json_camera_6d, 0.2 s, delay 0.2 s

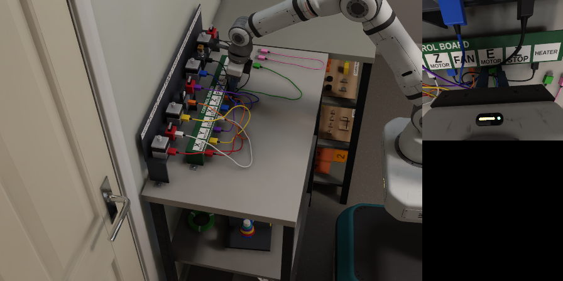R 71 -176 1898, -10 64 76, 25 -72 65, 18. Base. Camera 1314, -6 -68 -73
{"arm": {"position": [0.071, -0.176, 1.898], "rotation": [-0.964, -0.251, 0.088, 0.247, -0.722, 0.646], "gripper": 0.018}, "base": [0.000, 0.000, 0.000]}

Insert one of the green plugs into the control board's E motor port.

{"arm": {"position": [0.072, -0.177, 1.897], "rotation": [-0.964, -0.251, 0.089, 0.248, -0.722, 0.646], "gripper": 0.028}, "base": [0.000, 0.000, 0.000]}
